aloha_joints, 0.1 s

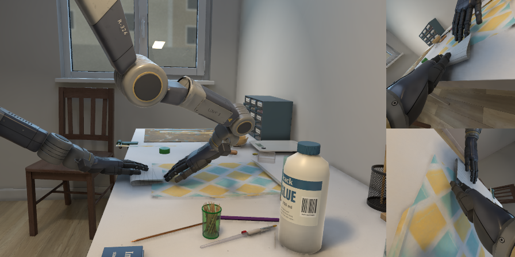R joints 3 39 24 29 17 -84 -145, 510 -182 732, 22 6 -97, -44 90 -4, 30, tips 56 104 75, 26 143 96, 4 154 101, -18 145 97, -40 123 85. L joints 4 -15 -32 69 84 17 -82, 382 26 700, 34 -7 -94, -92 19 -34, 29, tips 56 -104 75, 27 -143 97, 4 -153 102, -18 -145 97, -40 -125 83. Torso joints 670. Camera -161 -682 1071, 77 61 -20, 63 -78 2
[0.073, -0.256, -0.560, 1.199, 1.470, 0.300, -1.434, 0.30, 0.056, -0.104, 0.075, 0.027, -0.143, 0.097, 0.004, -0.153, 0.102, -0.018, -0.145, 0.097, -0.040, -0.125, 0.083, 0.045, 0.682, 0.425, 0.505, 0.290, -1.466, -2.527, 0.31, 0.056, 0.104, 0.075, 0.026, 0.143, 0.096, 0.004, 0.154, 0.101, -0.018, 0.145, 0.097, -0.040, 0.123, 0.085, 0.670]

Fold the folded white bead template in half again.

[0.089, -0.233, -0.606, 1.182, 1.516, 0.338, -1.451, 0.31, 0.055, -0.104, 0.075, 0.027, -0.142, 0.098, 0.004, -0.153, 0.102, -0.018, -0.144, 0.098, -0.040, -0.124, 0.084, 0.049, 0.684, 0.425, 0.499, 0.289, -1.464, -2.529, 0.30, 0.055, 0.104, 0.075, 0.026, 0.143, 0.097, 0.004, 0.153, 0.102, -0.018, 0.145, 0.097, -0.040, 0.123, 0.084, 0.670]
